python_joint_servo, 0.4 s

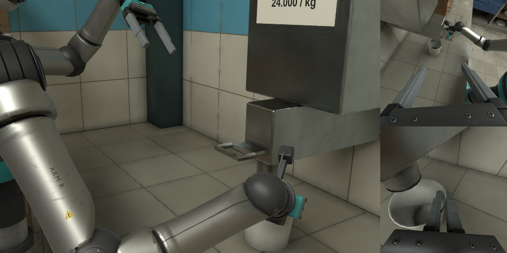R joints 9 34 9 93 -109 57 -35, 518 -290 90, 76 44 -48, 44 -89 -10, 9. L joints 74 38 -29 102 -72 97 -1, 392 60 394, 7 -75 -66, -93 -28 22, 80. Torso joints 234. Camera -53 -819 473, 50 82 -28, 85 -52 1
right.servo_j([0.149, 0.601, 0.159, 1.630, -1.897, 0.987, -0.616])
right.gripper.move(0.009)
left.servo_j([1.288, 0.666, -0.499, 1.779, -1.265, 1.698, -0.021])
left.gripper.move(0.080)
torso.move(0.234)

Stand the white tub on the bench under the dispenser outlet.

right.gripper.move(0.029)
